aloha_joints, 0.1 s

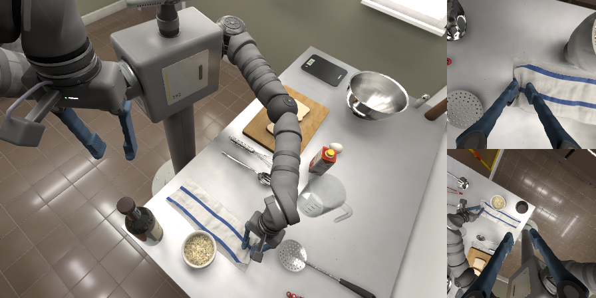R joints 168 47 -127 94 -104 148 -161, 365 -325 462, 4 -3 -100, -64 -77 0, 38. L joints 83 -7 -82 47 -123 93 -52, 636 -144 21, 6 -25 -97, -97 -23 0, 17. Camera 630 -335 815, -36 39 -85, 64 76 8
[1.444, -0.118, -1.432, 0.825, -2.147, 1.620, -0.903, 0.14, 2.931, 0.823, -2.221, 1.643, -1.818, 2.580, -2.811, 0.31]

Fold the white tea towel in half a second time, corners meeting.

[1.447, -0.129, -1.431, 0.789, -2.140, 1.619, -0.928, 0.09, 2.931, 0.823, -2.221, 1.643, -1.818, 2.580, -2.811, 0.31]
